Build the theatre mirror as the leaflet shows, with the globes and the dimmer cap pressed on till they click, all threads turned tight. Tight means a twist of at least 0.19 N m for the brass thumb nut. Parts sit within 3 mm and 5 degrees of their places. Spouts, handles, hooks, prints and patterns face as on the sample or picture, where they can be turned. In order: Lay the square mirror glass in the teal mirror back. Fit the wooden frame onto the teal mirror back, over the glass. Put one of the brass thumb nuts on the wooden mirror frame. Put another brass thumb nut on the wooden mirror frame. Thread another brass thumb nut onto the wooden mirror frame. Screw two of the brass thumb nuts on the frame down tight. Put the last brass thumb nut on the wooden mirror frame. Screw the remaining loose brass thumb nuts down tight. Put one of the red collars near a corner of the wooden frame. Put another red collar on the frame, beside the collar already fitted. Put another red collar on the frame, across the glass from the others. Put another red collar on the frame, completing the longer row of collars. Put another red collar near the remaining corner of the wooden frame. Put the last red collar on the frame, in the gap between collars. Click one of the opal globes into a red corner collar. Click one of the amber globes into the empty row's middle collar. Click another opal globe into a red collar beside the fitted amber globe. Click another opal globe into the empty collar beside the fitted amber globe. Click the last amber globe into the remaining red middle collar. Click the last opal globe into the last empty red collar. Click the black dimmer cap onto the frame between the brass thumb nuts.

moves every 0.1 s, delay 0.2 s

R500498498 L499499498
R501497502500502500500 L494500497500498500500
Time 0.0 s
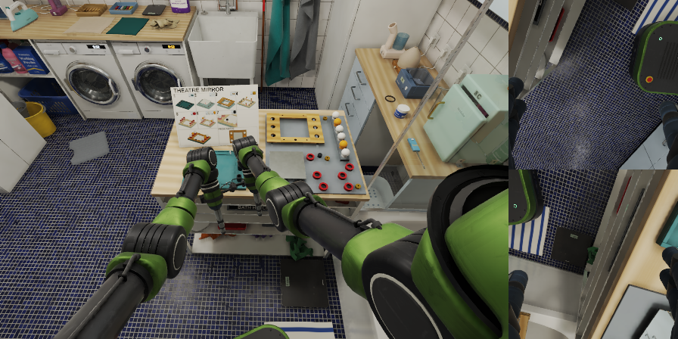C553 R495716382500600500463500593126t500425646i512574647m488574647e519630323 L463705359500600500537500407126t500575645i512426647m488426647e448622293 E478552

R502494508499506499500 L486502496501494500500
R505491513499512499500 L474506494501489500500
R507488516500517499500 L463510491501484500500
R510488516501520499500 L454511489501481499500
R512489514503522499500 L450512485502478499500
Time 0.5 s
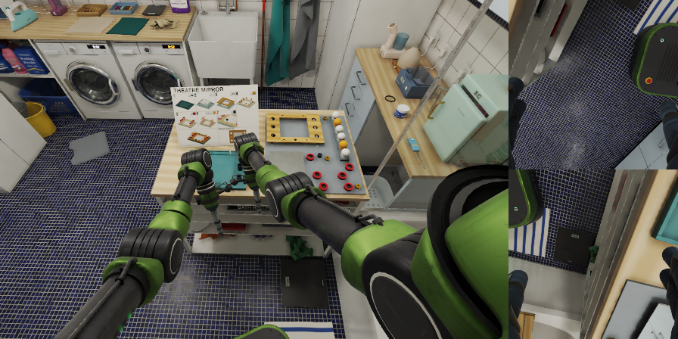C553 R496714386501600499472501596126t500425646i512574647m488574647e519624328 L456707358500600500546500411126t500575645i512426647m488426647e444626290 E478552

R512490510504523498500 L448511482502477499500
R512492506504524498500 L449511478501476499500
R511493503506523498500 L450510476501476499500
R511494501509522500500 L451509473501476499500
R513495498511521501500 L453508471501476499500
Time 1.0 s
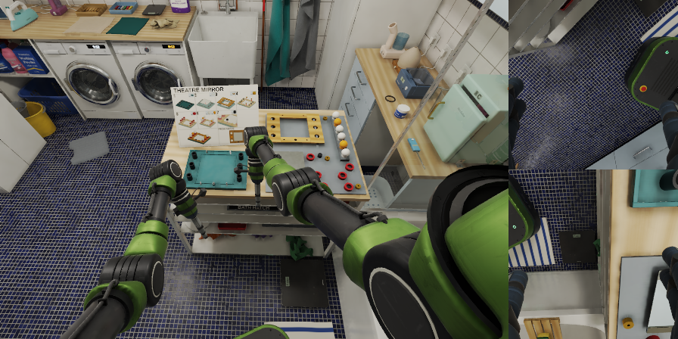C553 R501711391503600503503497600126t500425646i512574647m488574647e523626328 L437712352501600502571501430126t500575645i512426647m488426647e434636279 E478552

R516494496512519503500 L455506469500476499500
R519494493510519505500 L457505466500476499500
R521494490507519506500 L460504465500476498500
R521495487504520506500 L463502462500476498500
R522495484501521505500 L465501461500476498500
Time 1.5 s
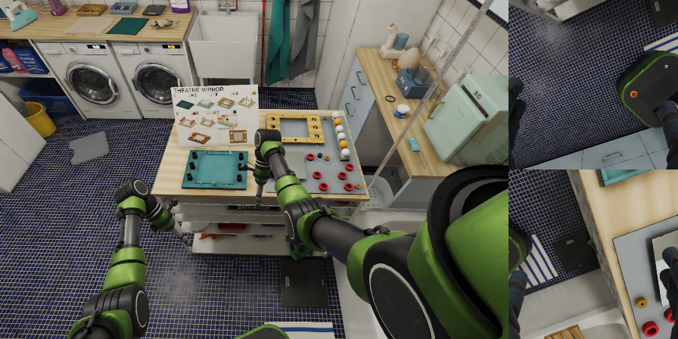C553 R507709391502599516530484594126t500425646i512574647m488574647e531640315 L419715340502600503590500457126t500575645i512426647m488426647e428645264 E478552

R521496480499522505500 L468499459500477498500
R521496477498522505500 L470498458500477497500
R520497473497522505500 L474496456500477497500
R520497470496522505500 L477495455500476497500
R520497466495522505500 L480493454500476496500
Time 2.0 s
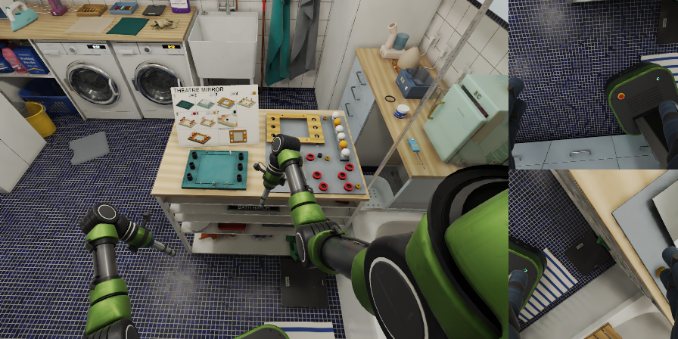C553 R515708384500599515558488581126t500425646i512574647m488574647e538647303 L406715325505600504599496488126t500575645i512426647m488426647e427652248 E478552

R519497463495522505500 L483491454500476496500
R518497460494522506500 L486489454500477496500
R517496458494522506500 L490487454500477496500
R515495456494521506500 L493486454500477495500
R514494454494521506500 L496484454501477495500
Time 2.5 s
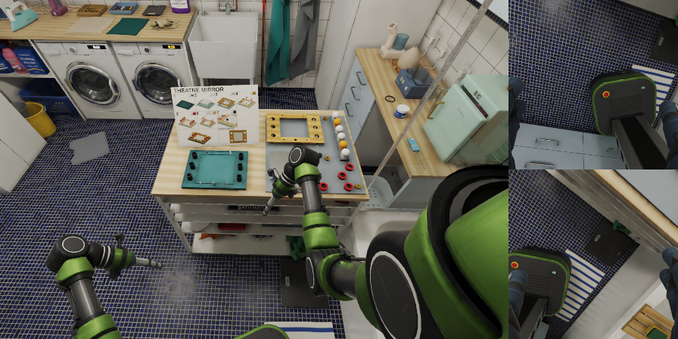C553 R523707370496600509580498560126t500425646i512574647m488574647e543653289 L399711307508599507598490520126t500575645i512426647m488426647e432656233 E478552

R513494452494521507500 L499482455501477495500
R511493451494521507500 L502481457501478495500
R510492451494520507500 L503483464500481495500
R508491452494519507500 L504486472500485496500
R506491459495516506500 L503490481500490497500
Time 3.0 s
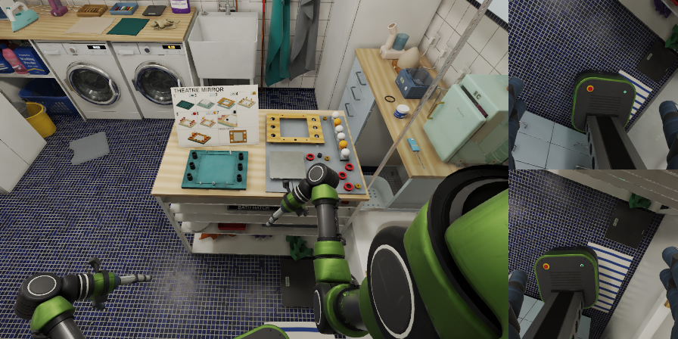C552 R527705351488599503593510534126t500425646i512574647m488574647e544657270 L398705291513599511586483548126t500575645i512426647m488426647e442657220 E478552

R504493467496513505500
R502495478497509504500
R501497487
hold
hold
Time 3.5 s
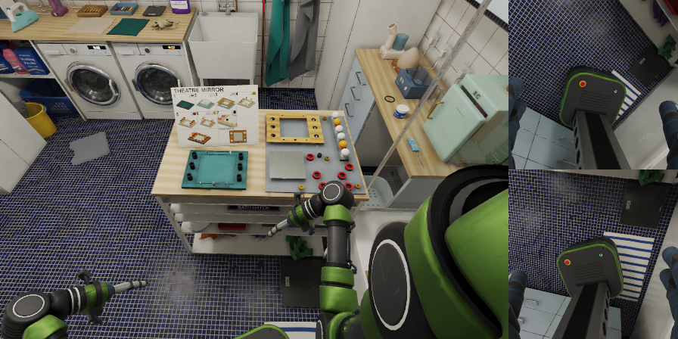C552 R529702340482598500597517518126t500425646i512574647m488574647e543657258 L399702286514598513581481556126t500575645i512426647m488426647e446657218 E478552

hold
hold
hold
hold
R501499499 L500499498
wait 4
B504501496
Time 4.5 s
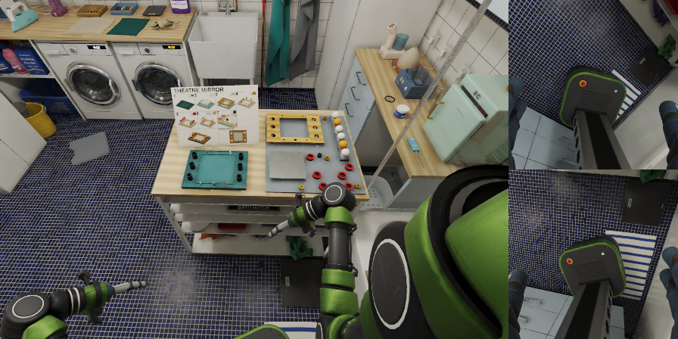C552 R529702339482598500597518517126t500425646i512574647m488574647e543657257 L399702286514598513581481556126t500575645i512426647m488426647e446657218 E478552

B511503491
B520506484
B528508478
R498501502 B535510472
R498501502 B541511466
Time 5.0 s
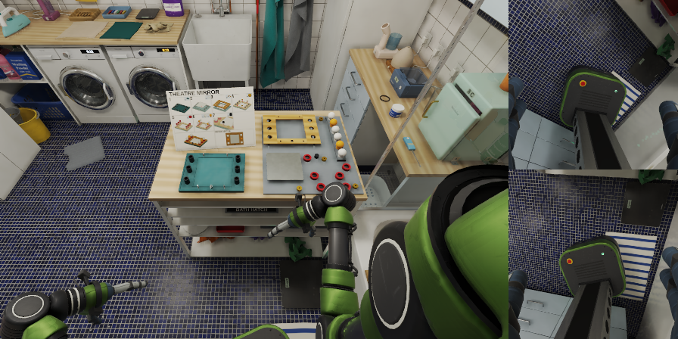C552 R528702339481598500597518517126t500425646i512574647m488574647e541657258 L398702287514598513581481556126t500575645i512426647m488426647e445657220 E478552

L499501501 B546512461
B551513458
B556515455
B559515451
B562515449
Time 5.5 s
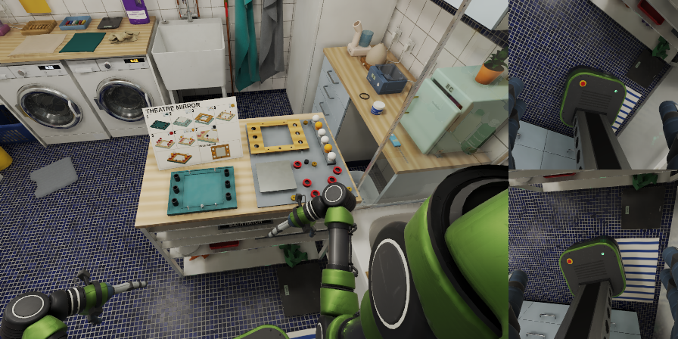C552 R529702339482598500597518517126t500425646i512574647m488574647e542657257 L399702286514598513581481556126t500575645i512426647m488426647e446657219 E478552

B563516448
B563516448
B562516449
B561515450
B558515452
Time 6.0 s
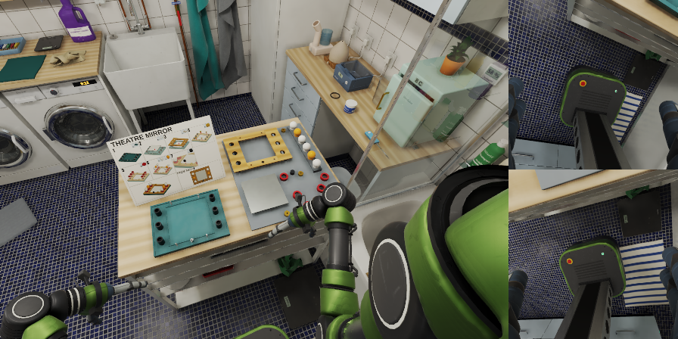C552 R529702338482598500597518517126t500425646i512574647m488574647e543657256 L399702286514598512581481556126t500575645i512426647m488426647e447657218 E478552

B554514455
B550513459
B545512464
B538511469
B531509474
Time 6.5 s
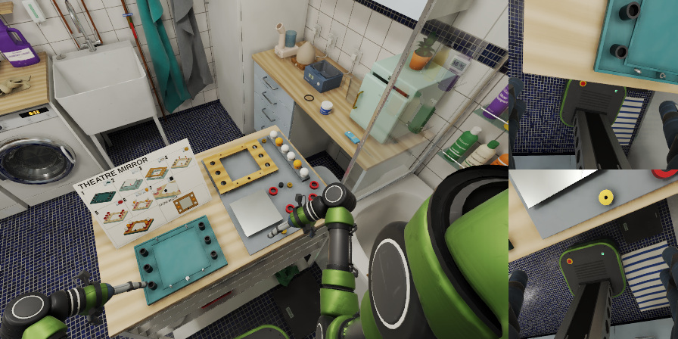C553 R530702338482598500597518517126t500425646i512574647m488574647e543657256 L399702285514598512581481556126t500575645i512426647m488426647e447657217 E478552

B524507479
B517505486
B509503492
hold
hold
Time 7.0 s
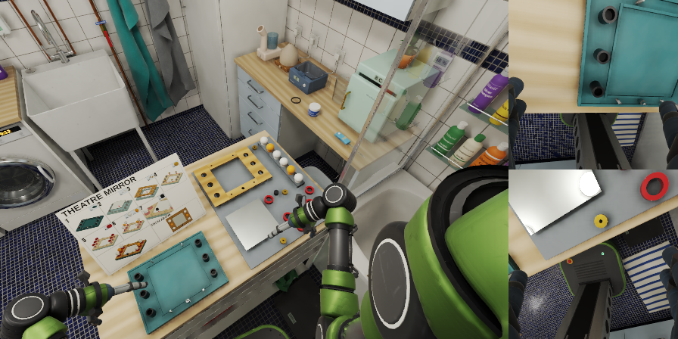C553 R530702338482598500597518517126t500425646i512574647m488574647e543657255 L399702285514598512581481556126t500575645i512426647m488426647e447657217 E478552

hold
hold
hold
hold
hold
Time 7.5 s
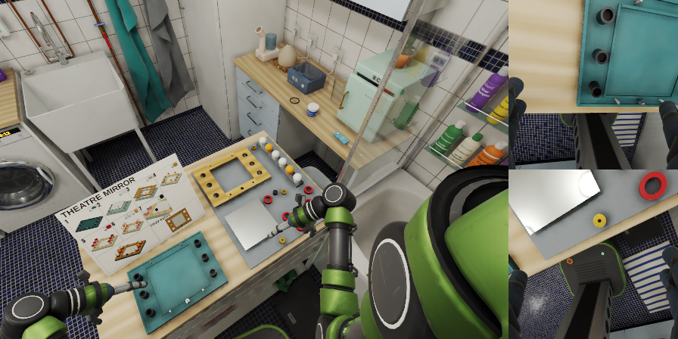C552 R529702339482598500597518517126t500425646i512574647m488574647e542657257 L399702286514598513581481556126t500575645i512426647m488426647e446657218 E478552

hold
hold
E502501
E518504
E545511
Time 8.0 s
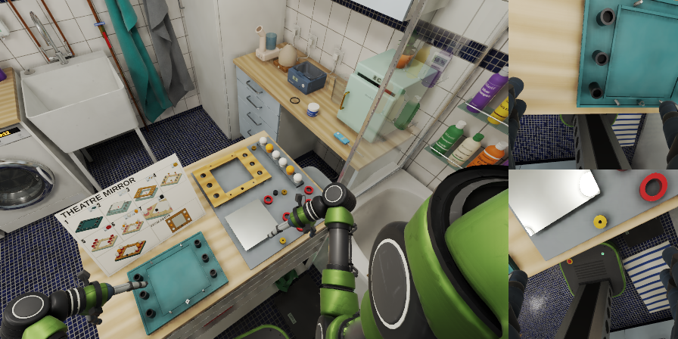C552 R529702338482598500597518517126t500425646i512574647m488574647e543657256 L399702286514598513581481556126t500575645i512426647m488426647e446657218 E478552

E571517
E581519
E569516
hold
hold
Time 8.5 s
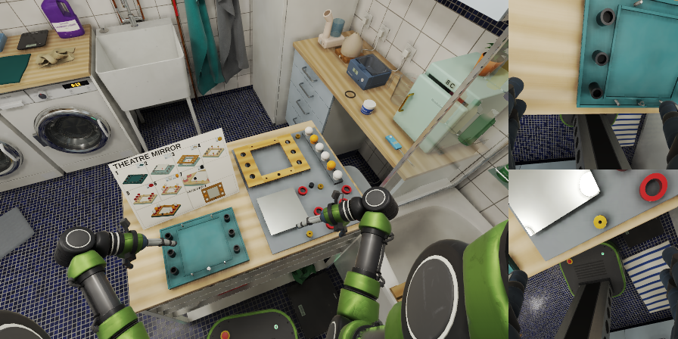C557 R561700324483598506597518486126t500425646i512574647m488574647e548656242 L421701314517598508594481528126t500575645i512426647m488426647e444656235 E496556

hold
hold
hold
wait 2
Lt500492500
Lt500482503
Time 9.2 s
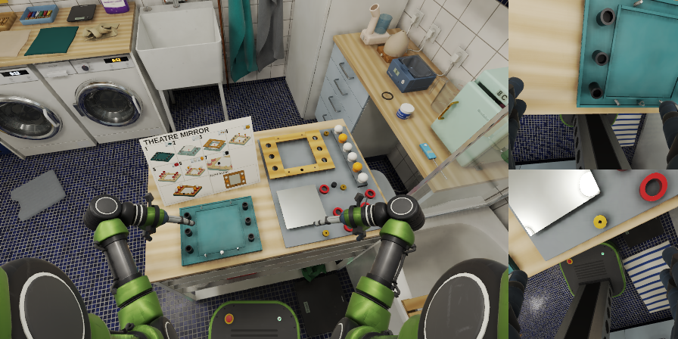C558 R567700320483598507596518479126t500425646i512574647m488574647e549655239 L427700320518598506596481521126t500575645i512426647m488426647e445655239 E500557

Lt500459506
Lt500457502
Lt500457497
Lt500459489
Lt500462484
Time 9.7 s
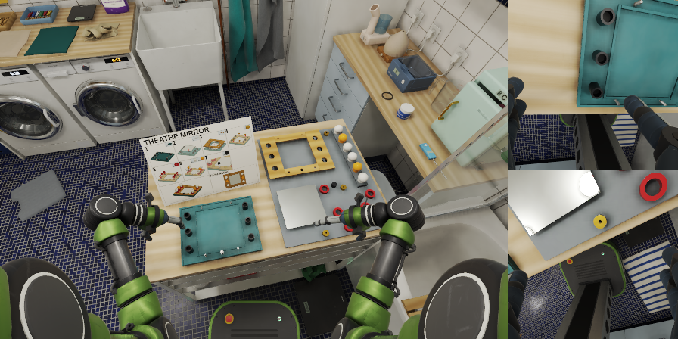C558 R567700320483598507596518479126t500425646i512574647m488574647e549655239 L427700320518598506596481521084t500528649i512426647m488426647e445655239 E500557

Lt500465479
Lt500470474
hold
hold
Rt500508500
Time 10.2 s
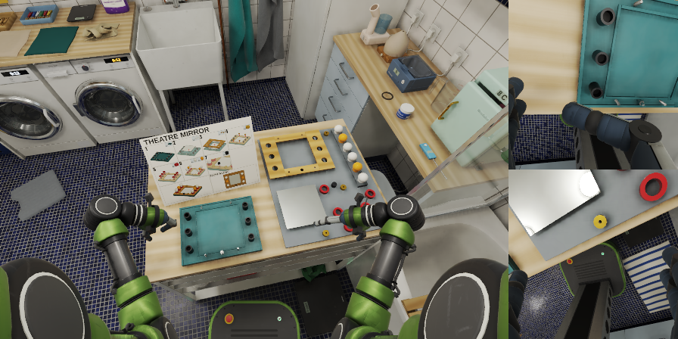C558 R567700320483598507596518479126t500425646i512574647m488574647e549655239 L427700320518598506596481521033t500476620i512426647m488426647e445655239 E500557

Rt500521504
Rt500544506
Rt500543502
Rt500543496
Rt500541488
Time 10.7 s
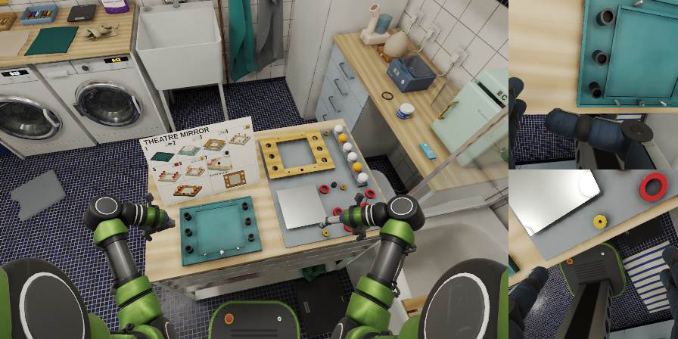C558 R567700320483598507596518479095t500462651i512574647m488574647e549655239 L427700320518598506596481521030t500473616i512426647m488426647e445655239 E500557

Rt500538483
Rt500535478
Rt500528475
Rt500517481
hold
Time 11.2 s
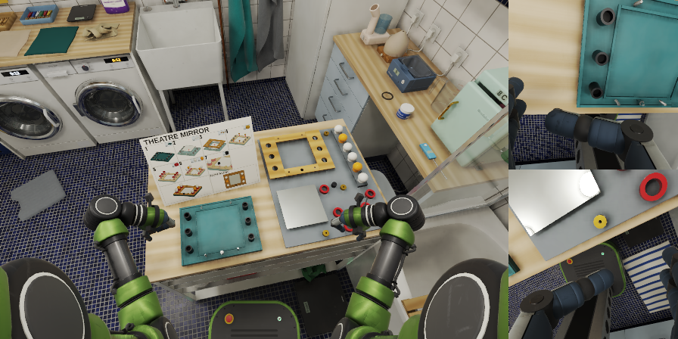C558 R567700320483598507596518479038t500519627i512574647m488574647e549655239 L427700320518598506596481521030t500473616i512426647m488426647e445655239 E500557

hold
R498502507500498502500 L509501502
R495506517500495503500 L520502506500500499500
R491510531500490506500 L536504511500500498500
R487514542500487508500 L548505515501501496500
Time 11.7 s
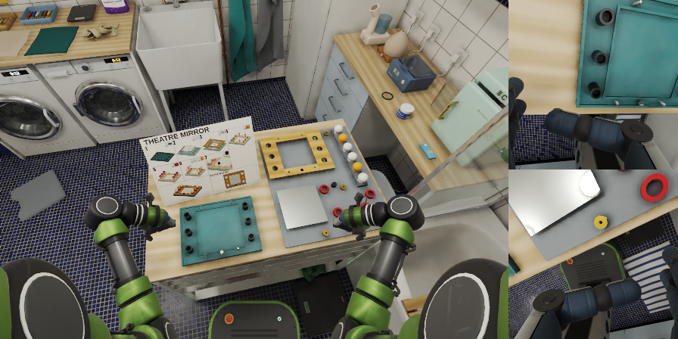C558 R567701322482598506596519481030t500526616i512574647m488574647e550655241 L429701321518598506596481521030t500473616i512426647m488426647e445655239 E500557

R485517551500484510500 L559506518501501496500
R483519556500482511500 L566507519501501495500
R482519557500482511500 L570508520501500495500
R482518555499483511500 L572508520501500495500
R484516548499485509500 L572508521501500494500
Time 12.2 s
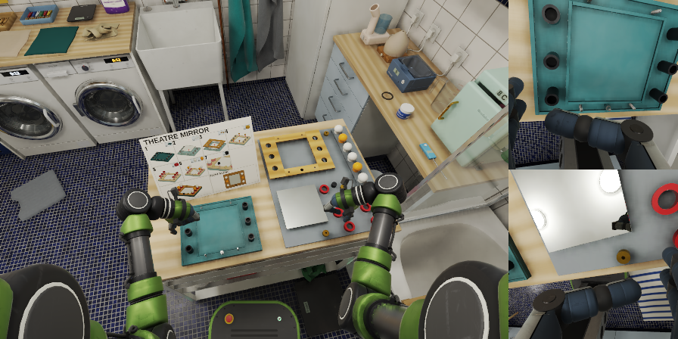C558 R560708341468595500595532501030t500526616i512574647m488574647e560653262 L451703328523597506595477520030t500473616i512426647m488426647e443655237 E500557

R487513540499488507500 L573508521501501494500
R490509528499491505500 L573508522501501494500
R493505518500494504500 L573508521501501494500
L573507522502500494500
R498500503 L573508521502500494500
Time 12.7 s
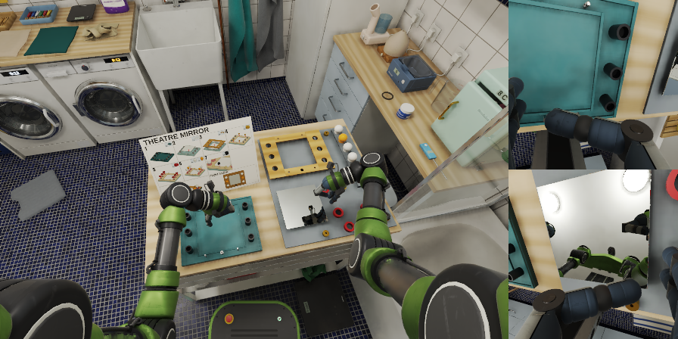C558 R555713356460591493590541516030t500526616i512574647m488574647e566645284 L480707336529596506594470519030t500473616i512426647m488426647e442655243 E500557

L573508521501500495500
L573508522501501495500
L572507522501501495500
L570507522501501495500
L566507520501500495500
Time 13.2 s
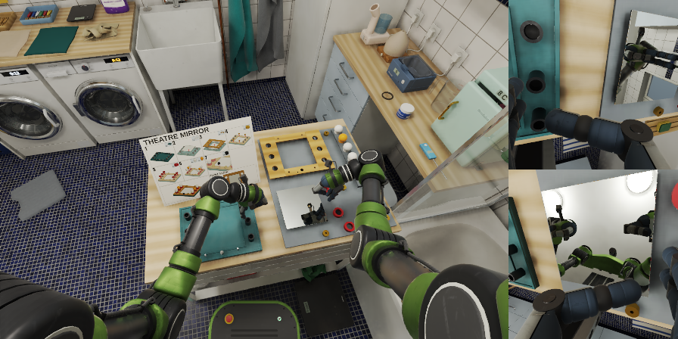C558 R555713358459591493589542517030t500526616i512574647m488574647e567644286 L509710345535593507592464518030t500473616i512426647m488426647e446654257 E500557

L559506518501500495500
L547504514501500496500
L535502511
L521501506
hold
